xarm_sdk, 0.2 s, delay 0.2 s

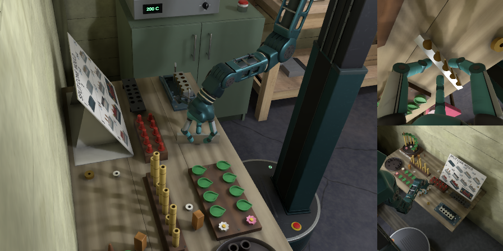R 430 190 857, 0 0 -100, -94 -33 0, 40, tips 0 -29 152, 25 14 152, -24 14 153. Base. Camera 672 1166 1741, -16 -75 -64, -99 16 6
arm.set_servo_cartesian([430.1, 189.9, 857.3, 179.8, 0.1, -70.9])
arm.set_gripper_position(231)
arm.move_thumb(0.0, -28.5, 152.4)
arm.move_index(24.6, 14.2, 152.3)
arm.move_middle(-24.4, 14.1, 152.7)
base.move(0.0, 0.0, 0.0)

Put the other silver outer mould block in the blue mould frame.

arm.set_servo_cartesian([429.8, 189.6, 857.1, 179.8, 0.0, -70.9])
arm.set_gripper_position(173)
arm.move_thumb(0.0, -23.5, 152.4)
arm.move_index(20.6, 12.2, 152.3)
arm.move_middle(-19.4, 11.1, 152.7)
